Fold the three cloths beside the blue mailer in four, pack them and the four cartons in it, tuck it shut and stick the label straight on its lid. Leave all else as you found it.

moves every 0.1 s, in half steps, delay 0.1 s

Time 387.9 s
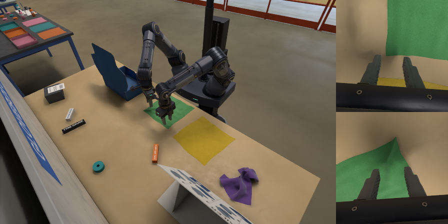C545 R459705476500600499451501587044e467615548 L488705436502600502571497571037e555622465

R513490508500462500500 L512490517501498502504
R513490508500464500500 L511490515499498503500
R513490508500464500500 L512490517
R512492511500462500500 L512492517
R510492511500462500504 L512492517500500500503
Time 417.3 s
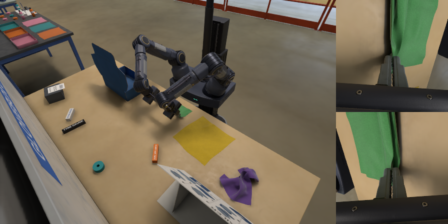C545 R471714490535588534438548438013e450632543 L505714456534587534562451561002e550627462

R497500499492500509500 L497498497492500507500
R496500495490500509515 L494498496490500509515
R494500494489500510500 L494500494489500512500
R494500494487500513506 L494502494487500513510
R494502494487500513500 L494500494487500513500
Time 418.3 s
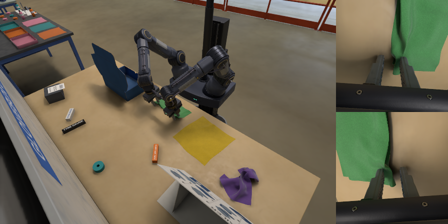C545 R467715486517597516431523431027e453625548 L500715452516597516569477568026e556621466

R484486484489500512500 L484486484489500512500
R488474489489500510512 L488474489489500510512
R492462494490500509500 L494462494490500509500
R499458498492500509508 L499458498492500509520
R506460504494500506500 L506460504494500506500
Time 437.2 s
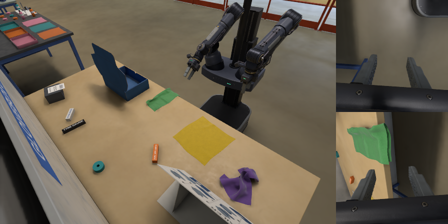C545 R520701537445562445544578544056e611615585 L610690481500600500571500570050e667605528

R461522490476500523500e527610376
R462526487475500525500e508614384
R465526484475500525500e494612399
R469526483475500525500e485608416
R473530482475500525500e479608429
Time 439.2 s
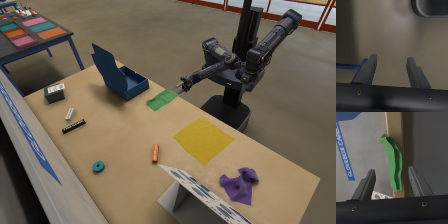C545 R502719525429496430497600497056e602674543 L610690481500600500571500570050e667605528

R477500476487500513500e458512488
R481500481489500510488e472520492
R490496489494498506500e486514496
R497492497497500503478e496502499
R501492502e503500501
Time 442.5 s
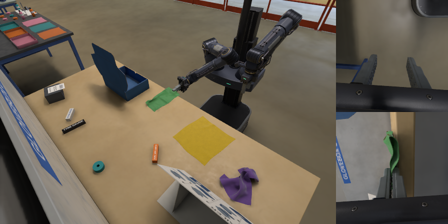C545 R496714519429503430502600503003e595661543 L610690481500600500571500570050e667605528

R501462504510500491500e509442520
R503458503510500491500e509436527
R503456503510500491500e506430532
R501456504510500491500e504430537
R501454504510500491500e503430541
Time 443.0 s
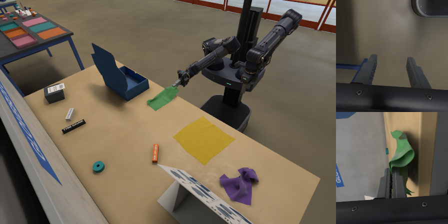C545 R497704519430515430510599511003e597647549 L610690481500600500571500570050e667605528

R501454504508500491500e502432544
R501454504508500491500e498434547
R501456502508500491500e498436551
R501454502508500491500e495438556
R501454504508500491500e495440561
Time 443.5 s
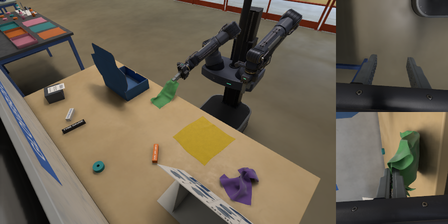C545 R497692519432526432519596519003e597628562 L610690481500600500571500570050e667605528

R501454504508500491500e491440564
R502454506508500491500e488442567
R504454505508500491500
R507454508510500491500
R508454510510500492500
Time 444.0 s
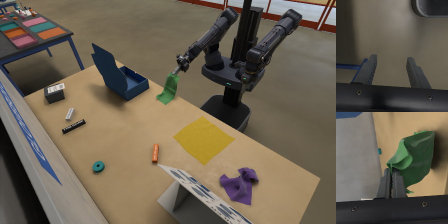C545 R498680520434537434526593526003e595612579 L610690481500600500571500570050e667605528

R508458512508500493500
R510460511506500494500
R508468510504500494500
R507474508504500494500
R504482505
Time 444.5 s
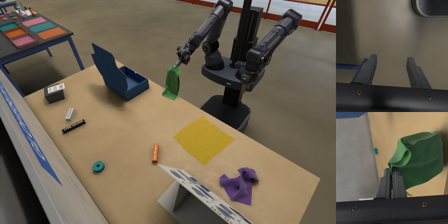C545 R500669523437546437533589533003e588601603 L610690481500600500571500570050e667605528

R503490503
R503494503500500500500
hold
hold
hold
hold
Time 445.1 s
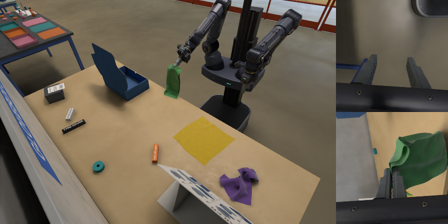C545 R501668523437547438533588533003e588601605 L610690481500600500571500570050e667605528

hold
hold
R504496505502500499500
R507490508
R511484513501500497500
R516486516503500497500
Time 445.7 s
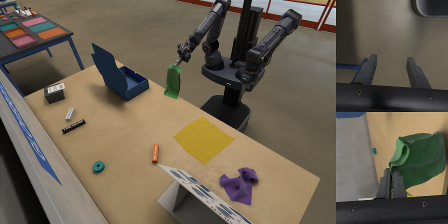C545 R502666524438548438534588534003e587600609 L610690481500600500571500570050e667605528

R519490519503500497500
R517496520503500497500
R519500521503500495500
R519502521503502495500
R514502518503502497500
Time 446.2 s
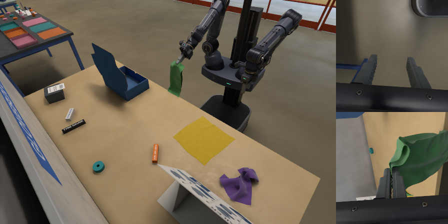C545 R507665528440552439537586536003e588599617 L610690481500600500571500570050e667605528

R511504513
hold
hold
hold
hold
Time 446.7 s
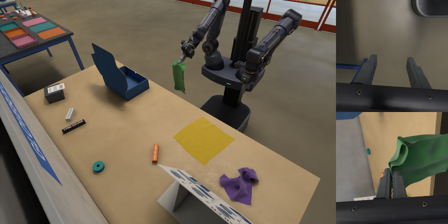C545 R508666530440553440538585537003e589599618 L610690481500600500571500570050e667605528

hold
hold
hold
hold
hold
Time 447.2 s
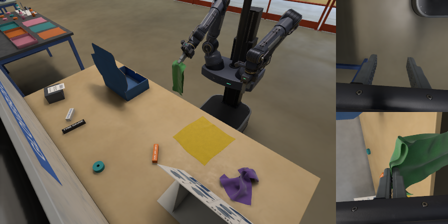C545 R508666530440553440538585537003e589599618 L610690481500600500571500570050e667605528

hold
hold
hold
hold
hold
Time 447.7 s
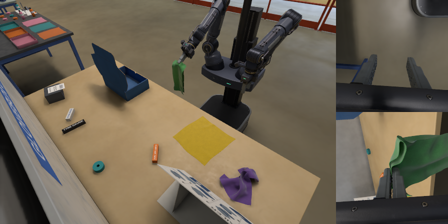C545 R508666530440553440538585537003e589599618 L610690481500600500571500570050e667605528

hold
hold
hold
hold
hold
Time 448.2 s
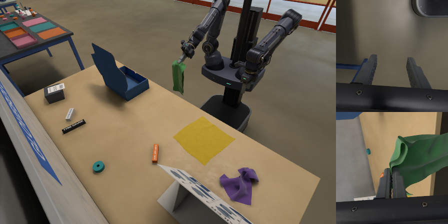C545 R508666530440553440538585537003e589599618 L610690481500600500571500570050e667605528

hold
hold
hold
hold
hold
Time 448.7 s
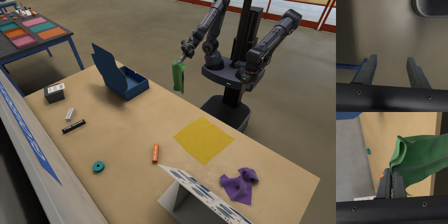C545 R508666530440553440538585537003e589599618 L610690481500600500571500570050e667605528

hold
hold
hold
hold
hold
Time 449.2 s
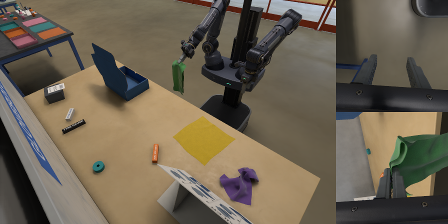C545 R508666530440553440538585537003e589599618 L610690481500600500571500570050e667605528

hold
hold
hold
hold
R497498499
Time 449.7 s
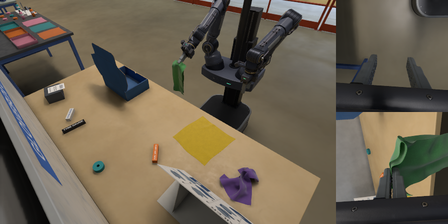C545 R508666530440553440538585537003e589599618 L610690481500600500571500570050e667605528

R494498496
R492500494
R491500492
R487500487
R484500484
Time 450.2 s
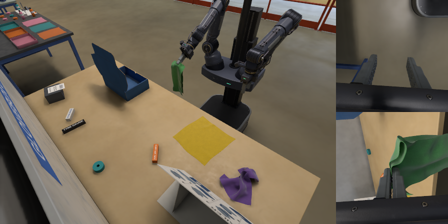C545 R506666528440553441538585537003e588599616 L610690481500600500571500570050e667605528

R482500483
R479500480500498500500
R476500478
R476500478
R476500478
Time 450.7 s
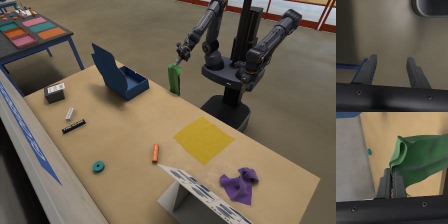C545 R500666522440553440538585538003e580599609 L610690481500600500571500570050e667605528

R475502476
R475502476
R476500478
R476500478
R475502476
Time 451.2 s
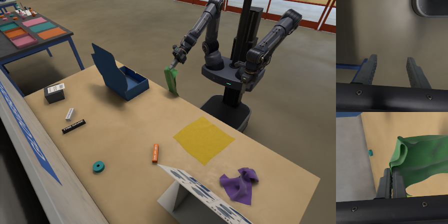C545 R493667515440553440538585538003e575600604 L610690481500600500571500570050e667605528

R478502478
R479504480
R479504482
R479510482
R482516483
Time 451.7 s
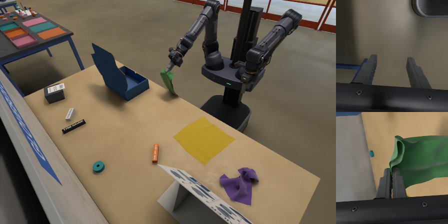C545 R487669509440553440538585538003e569602598 L610690481500600500571500570050e667605528

R484522484
R484524484
R483526487
R483528487
R485526486
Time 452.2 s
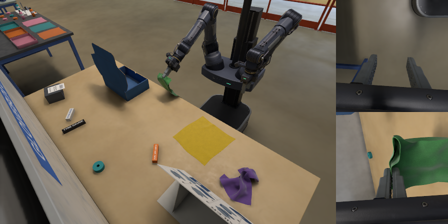C545 R481676504440553440538585538003e563607589 L610690481500600500571500570050e667605528

R486524483
R485522486
R485524486
R485522486
R488522489
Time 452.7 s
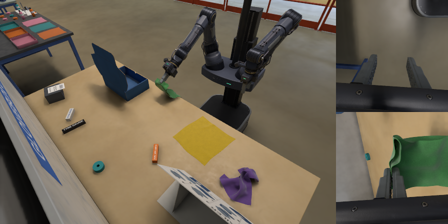C545 R477683499440553440538585538003e560610583 L610690481500600500571500570050e667605528

R489518491
R491514492
R492510496
R494508496
R497506497
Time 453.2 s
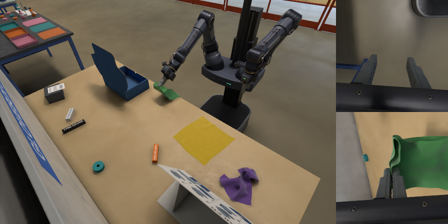C545 R474688496440553440537585538003e557614578 L610690481500600500571500570050e667605528

hold
hold
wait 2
R495500497
R492500494
R488500489498500501500
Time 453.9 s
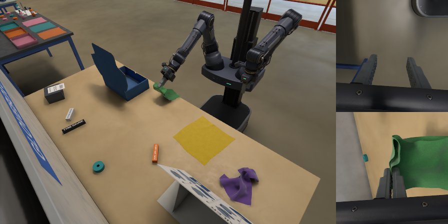C545 R473688496440553440538585538003e556615577 L610690481500600500571500570050e667605528

R484500484
R482502483499502503500
R482500483
R482498483497500503500
R480500485
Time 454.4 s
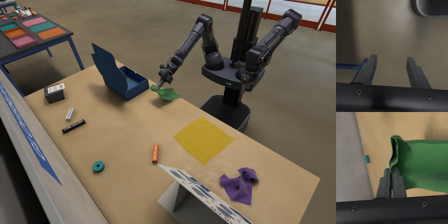C545 R469689491439552440537586536003e553618574 L610690481500600500571500570050e667605528

R486500488
R491498492498500501500
R497498497
hold
hold
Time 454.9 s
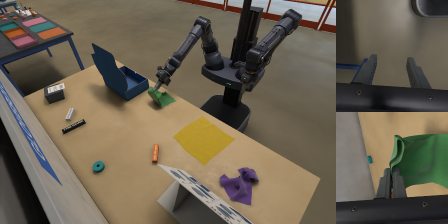C545 R466689488438550439536587535003e550621572 L610690481500600500571500570050e667605528

hold
hold
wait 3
R501498504
R504500505
R506504506
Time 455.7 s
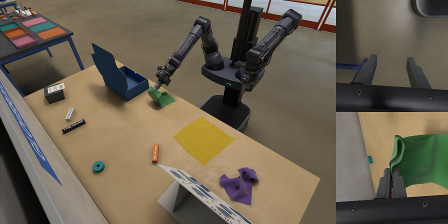C545 R466689488438550439536587535003e551620572 L610690481500600500571500570050e667605528

R511508507499502503500
R513510508
R516512510499502503500
R517516513497502503500
R518516515497502503500
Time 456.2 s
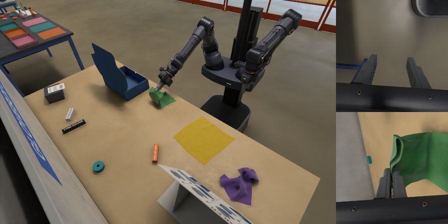C545 R469692490437548439535588534003e556621569 L610690481500600500571500570050e667605528

R518516515497504503500
R520516515497504503500
R520518515497502503500
R518516515497502503500
R518518515497502503500
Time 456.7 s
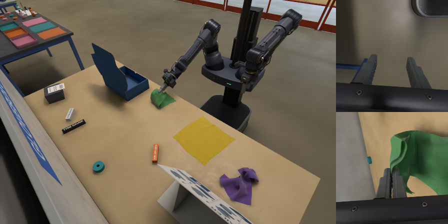C545 R474697494434545439533590530003e565623564 L610690481500600500571500570050e667605528

R520516515497502505500
R520516515497502505500
R517516513497504503500
R517518513495504504500
R518520515496502506500e536530476
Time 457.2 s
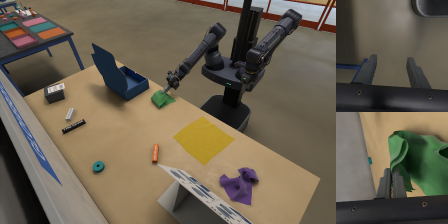C545 R480703498431540440530592526003e575629558 L610690481500600500571500570050e667605528

R518518515496502506500e536532476
R517518513495504504500
R517520513497504503500
R514520512497502505500
R514520510496502506500
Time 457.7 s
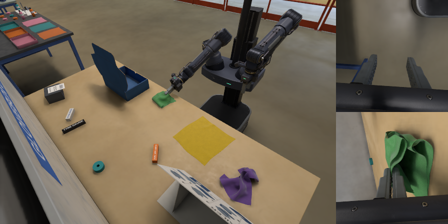C545 R484708500428535440527594523003e583635553 L610690481500600500571500570050e667605528

R511518509494502506500
R509514508496502506500
R506510506497502503500
R504508505
R501506504498502501500
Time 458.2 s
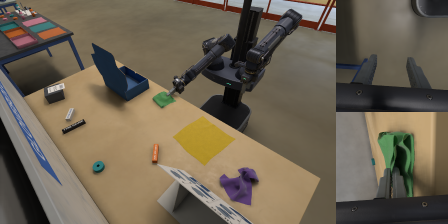C545 R486712502425530440523595519003e588643549 L610690481500600500571500570050e667605528

hold
R501498502
hold
hold
R502502506500498500500
R504504507500498500510
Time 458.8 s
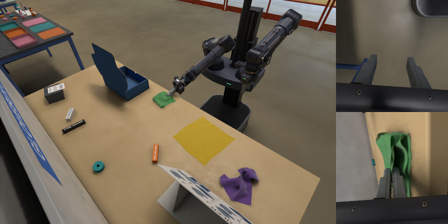C545 R487713502425530441523596518003e589644549 L610690481500600500571500570050e667605528

R502500506
R501494502500500500514
R498492501
R498492501
R499494503
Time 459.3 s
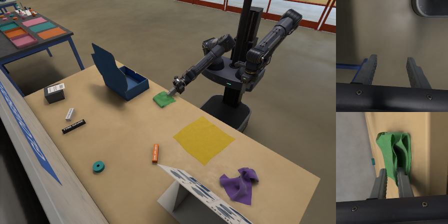C545 R487712503425530440523596519017e589643549 L610690481500600500571500570050e667605528

hold
R501496502
R501496504
R510498511e515504499
R521496520500500500503e525502505
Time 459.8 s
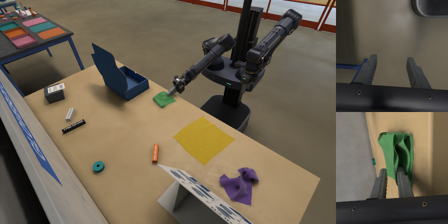C545 R488711504425530440523595519017e590643549 L610690481500600500571500570050e667604528

R538492532
R547490539500500500504
R541486535503500495500
R528482529507500489506
R524472528513500483500
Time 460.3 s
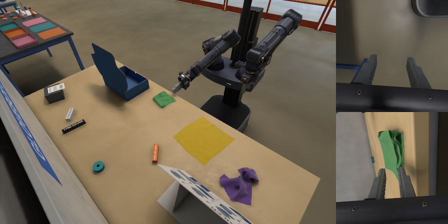C545 R497709511426532441525595520026e597638554 L610690481500600500571500570050e667605528

R526462529520500477504
R526458527521500474500
R520456523521500474505
R516456516521500474500
R514456512520502477500
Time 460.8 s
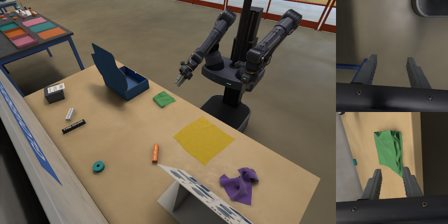C545 R504697518438560450547580538035e589610581 L610690481500600500571500570050e667605528

R511462507515500480500
R506472504510500486500
R501486504506500494500
hold
hold
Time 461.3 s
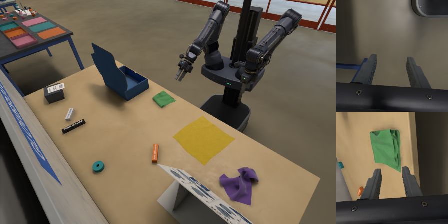C545 R506691519445571456555571544035e583605590 L610690481500600500571500570050e667605528

hold
hold
B505503500
B513507500
B523512500
R499500498 B531517500
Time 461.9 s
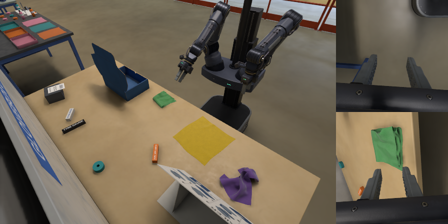C545 R505691515444570456555571544035e583605587 L609690477500600500571500570050e666605525

B539522500
B546525500
B552528501
B556530501
B556531500
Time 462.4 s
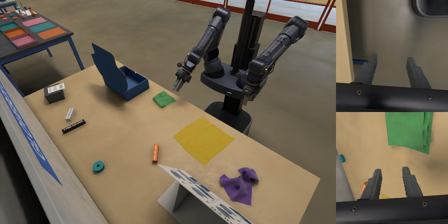C545 R500692487445570456555571545035e578605562 L604690450500600500571500570050e661605500

B559532500
B559532500
B557531500
B552529500
B546525501
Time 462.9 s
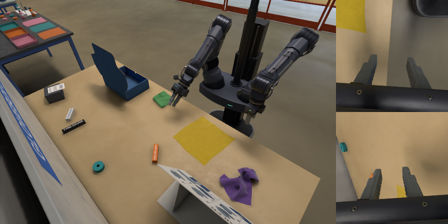C545 R493692452445571456555571545035e571605527 L598690414500600500571500570050e655605465

B541522501
B532518500
B524514500
B515508500
B507503500
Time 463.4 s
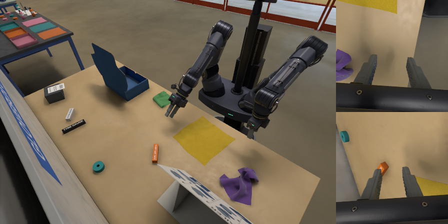C545 R489691431445570456555571545035e567605503 L594690393500600500571500571050e651605441

hold
hold
hold
hold
hold
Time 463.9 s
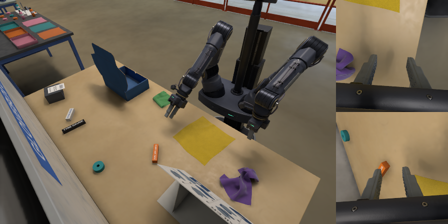C545 R489691430445570456555571545035e567605502 L594690393500600500571500571050e650605441

hold
R505498503501500497500 L494498502
R510500505503500497503 L485498501
R519500506504500494500 L474500498500502500500
R528502510507500489504 L463502495
R537504511510500486500 L449502493500502500500
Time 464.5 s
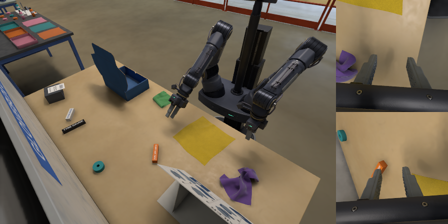C545 R491692431446573457556568546035e567604504 L591690393500600500571500570050e648605439

R544506511513500483500 L441504494
R545508510515498482500 L441508494498504501500
R545510510517498482503 L441512494
R544512511517500480500 L444514495500502500500
R540512508517500480500 L448518496500502500500
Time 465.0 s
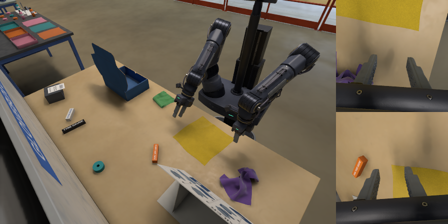C545 R503694433459585467565553554042e566603508 L575692391500600500573500568050e638608431

R540514506517500480500 L451520499501504502500
R537516505515500480503 L456520500501504502500
R533518504515498480500 L462520500498504501500
R533520504517498480500 L465524503
R530520501517500480500 L470526506500502500500
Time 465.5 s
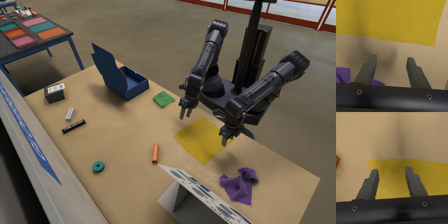C545 R513698435476595481573531561045e562604505 L563698390500600500575500566050e627613426

R527520500515500480504 L475526508501504502500
R525522498515500480500 L480526511
R522524497515500480500 L485530511
R519532494510500486500 L489536510
R514540491508500491500 L491540511
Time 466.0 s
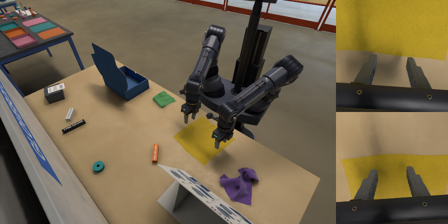C545 R521706433496600496577506564049e557609495 L556707392500600500576500565050e620616422

R510542492504500494500 L495536510
R506538494503500495500 L496530508
R503526497 L498520507
R503516497 L499512504
hold
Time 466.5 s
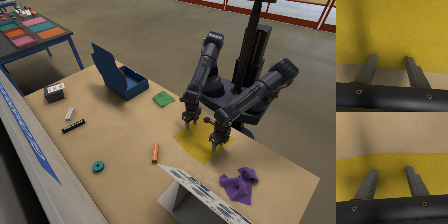C545 R523715431500600500577500564049e555613488 L554715394500600500576500565050e617618421

L501500502
hold
hold
R499502503 L501502502499502498500
R499508503502498499500 L501508502
R501510502 L501510502
